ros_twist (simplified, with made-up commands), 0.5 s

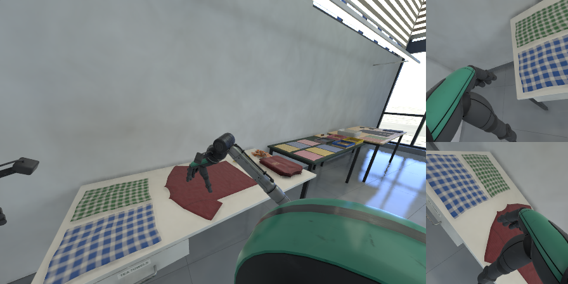R 416 -425 1133, 0 -1 -100, 100 0 0, 96, tips 15 -12 123, 21 106 124, 4 106 125, -13 107 122, -28 104 102. L 586 44 1168, 0 -1 -100, -100 0 0, 96, tips 15 12 123, 21 -106 124, 4 -106 125, -13 -107 122, -28 -104 102. Base. Head -52 17. Camera 69 -70 1471, 59 -75 -31, -78 -62 2

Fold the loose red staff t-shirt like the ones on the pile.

right_twist: {linear: {x: 0.000, y: 0.000, z: 0.000}, angular: {x: 0.00, y: 0.00, z: 0.00}}
right_gripper: {position: 0.096}
right_thumb: {thumb_x: 0.000, thumb_y: 0.000, thumb_z: 0.000}
right_index: {index_x: 0.000, index_y: 0.000, index_z: 0.000}
right_middle: {middle_x: 0.000, middle_y: 0.000, middle_z: 0.000}
right_ring: {ring_x: 0.000, ring_y: 0.000, ring_z: 0.000}
right_little: {little_x: 0.000, little_y: 0.000, little_z: 0.000}
left_twist: {linear: {x: 0.000, y: 0.000, z: 0.000}, angular: {x: 0.00, y: 0.00, z: 0.00}}
left_gripper: {position: 0.096}
left_thumb: {thumb_x: 0.000, thumb_y: 0.000, thumb_z: 0.000}
left_index: {index_x: 0.000, index_y: 0.000, index_z: 0.000}
left_middle: {middle_x: 0.000, middle_y: 0.000, middle_z: 0.000}
left_ring: {ring_x: 0.000, ring_y: 0.000, ring_z: 0.000}
left_little: {little_x: 0.000, little_y: 0.000, little_z: 0.000}
cmd_vel: {linear: {x: 0.012, y: -0.107}, angular: {z: -0.071}}
head: {pan: 0.00, tilt: 0.00}
